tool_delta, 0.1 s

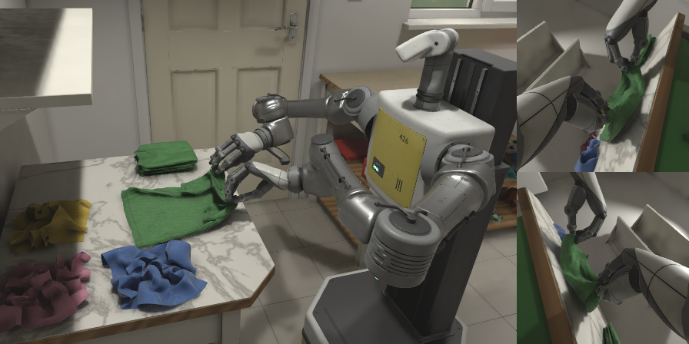R -79 598 1083, -76 58 -30, -22 -66 -72, 0, tips 18 48 133, 25 63 136, 6 60 135, -11 56 131. L -31 596 936, -70 69 -16, 68 58 -45, 0, tips 18 -47 133, 26 -62 136, 6 -59 135, -11 -55 131. Base. Camera 1457, 2 49 87, 100 -5 0

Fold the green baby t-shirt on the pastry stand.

R504495497501500500500t501517493i497485494m500495498r500500500 L505505498500500500500t501483492i497515494m500505498r500500500
